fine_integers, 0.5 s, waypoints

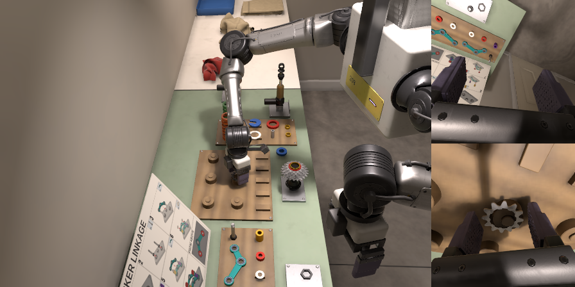R 437 -126 30, 0 0 -100, -23 97 0, 64. L 371 498 433, 0 0 -100, 0 100 0, 94. Base. Camera 651 876 1040, -11 -76 -64, -98 19 -6
43696,-12637,3043,3695,-31188,-41,6385,37102,49849,43311,-4,-31415,-4,9400,0,0,0

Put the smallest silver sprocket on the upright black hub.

43698,-12681,2982,3678,-31193,-40,4085,37102,49867,43318,-7,-31412,-3,9400,-4,-11,0
